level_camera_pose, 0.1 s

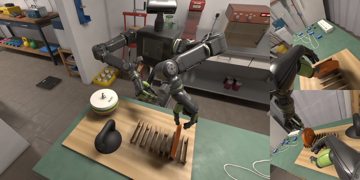R 101 494 498, 84 45 -29, -33 0 -95, 13, tips 15 33 124, 23 61 125, 6 61 125, -10 40 66, -21 39 60. L 182 450 298, -9 97 -25, -92 1 39, 14, tips 15 -32 125, 24 -61 125, 6 -61 126, -10 -40 66, -22 -39 60. Base. Camera 637, -1 67 74, 100 1 0
R525623375584545471467500405013t500500500i500500500m500500500r500500500l500500500 L545613324491597475408501539014t500500500i500500500m500500500r500500500l500500500 B500500500

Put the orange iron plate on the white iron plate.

Rt500501500l499500500 L545618323491597476408501539019t500502500i500497501m500497500
